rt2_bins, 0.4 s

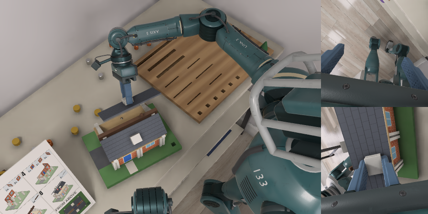R 521 -232 173, -21 55 -81, 54 -62 -57, 27. L 350 187 261, 0 0 -100, 0 -100 0, 110. Base. Camera 295 368 1114, 10 -53 -84, -98 -18 0

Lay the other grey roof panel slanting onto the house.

0 127 136 120 129 128 128 255 128 128 128 128 128 128 0 128 128 128
